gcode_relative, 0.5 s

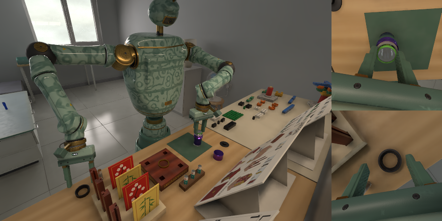R 329 -578 50, 37 -16 -91, -43 -90 -2, 67. L 436 -43 92, -1 0 -100, -29 -96 0, 33. Base. Camera 824 -609 533, -67 59 -45, 66 76 1

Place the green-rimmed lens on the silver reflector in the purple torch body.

T1 G91 G1 X2.6 Y-6.0 Z-29.1 A-0.6 B-0.1 C0.0 S66.6
T2 G91 G1 X0.3 Y-0.8 Z-2.9 A-0.4 B0.3 C0.0 S0.2
